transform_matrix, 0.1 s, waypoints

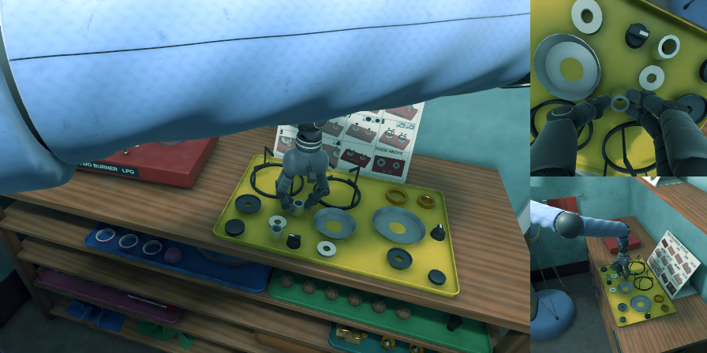R 717 -442 45, 0 0 -100, -36 93 0, 22, tips 0 -23 177, 15 21 178, -15 22 178. Base. Camera 13 -562 677, 75 24 -61, 33 -94 5
matrix: -0.932 -0.362 -0.003 0.717 -0.362 0.932 0.002 -0.442 0.002 0.003 -1.000 0.045; gripper: 0.022; thumb: 0.000 -0.023 0.177; index: 0.015 0.021 0.178; middle: -0.015 0.022 0.178
base: 0.000 0.000 0.000

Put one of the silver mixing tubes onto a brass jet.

matrix: -0.935 -0.353 -0.009 0.720 -0.353 0.936 0.002 -0.422 0.008 0.005 -1.000 0.069; gripper: 0.008; thumb: 0.000 -0.015 0.174; index: 0.015 0.016 0.176; middle: -0.015 0.016 0.177
